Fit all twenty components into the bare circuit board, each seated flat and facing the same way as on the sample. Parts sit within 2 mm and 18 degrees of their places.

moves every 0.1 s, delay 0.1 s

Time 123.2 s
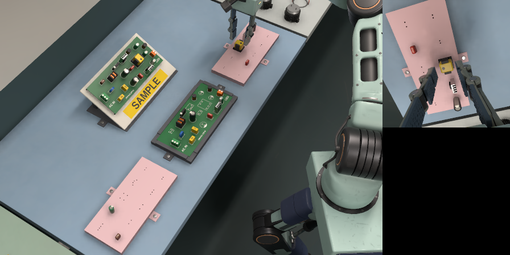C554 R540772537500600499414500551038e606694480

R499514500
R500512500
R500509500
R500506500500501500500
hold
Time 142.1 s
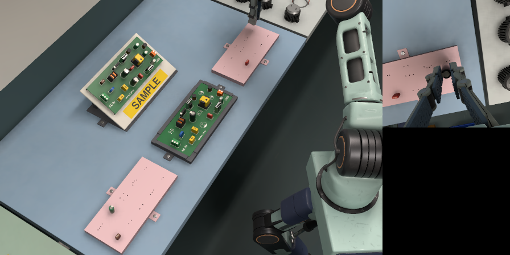C554 R551767554501600499546500589017e597691479

R481485455500480500500
R478492449499477500500
R476497447498476500500
R475500445499475500500
R476500445499475500500e505482488
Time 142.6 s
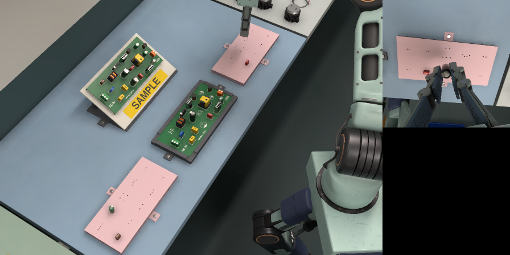C554 R540761529502600500508500600017e605677471

R476500444498475500500e502484489
R476500446498476500500
R476500445499475500500
R476500445499475501500
R476500445499475501500
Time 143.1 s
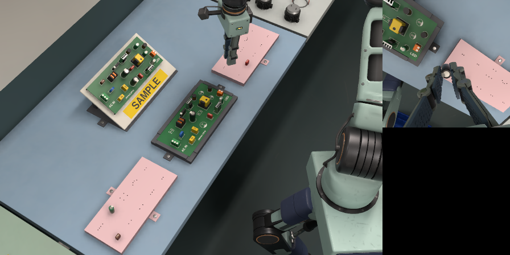C554 R527761498502600501461500592017e605669466

R475500446499475500500
R476500446499476500500
R477501447499476500500
R479503452499478500500
R482506460499482500500
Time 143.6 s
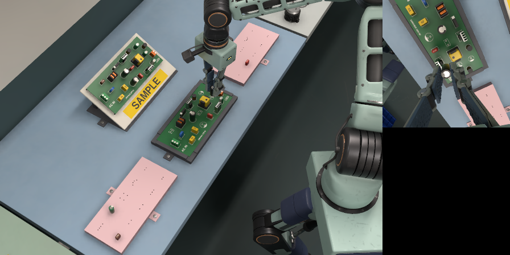C554 R514762469501600501424500564017e596667465

R488510474499489501500
R494513486499494501500
R498514495
R500515499
R500513500500500500500
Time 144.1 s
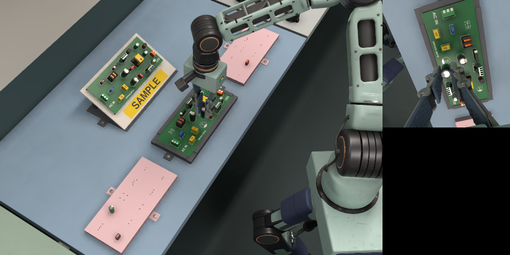C554 R510768459501600500415501552017e592670467

R500510501
R500506501
hold
hold
R500500500
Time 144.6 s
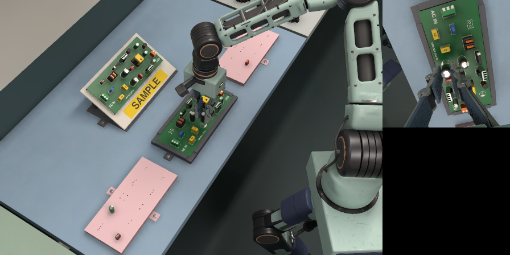C554 R510772459501600500415501552017e591671468

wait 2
R500505500
R500510500
R500510500
R500508500
R500507500
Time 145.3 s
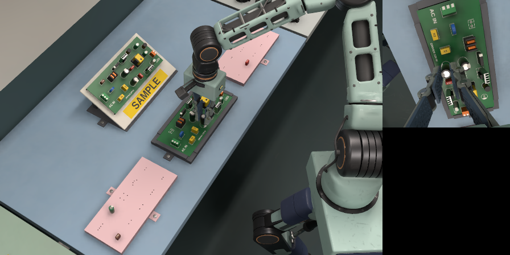C554 R510775459501600500415501552017e590672469

R500506500
hold
hold
R500501500500500500510
R500501500500500500505
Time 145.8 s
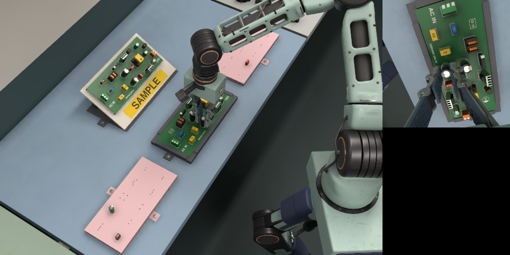C554 R510777459501600500415501552017e589673469

hold
hold
hold
hold
R500495499
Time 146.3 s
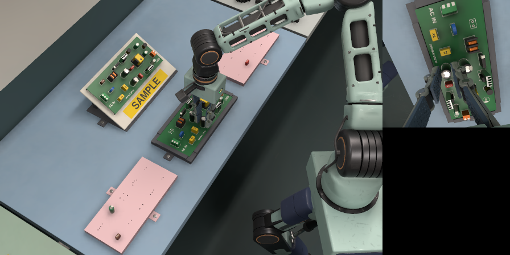C554 R510777459501600500415501552022e589673469

R499490498
R495484492
R489481483500500500497
R481481470500500500497
R475483459
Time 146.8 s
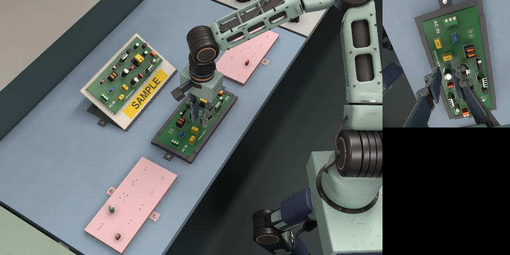C554 R505769451500600500415500552019e586669466

R470489451
R466495446
R465499444
R465500444
R466500445
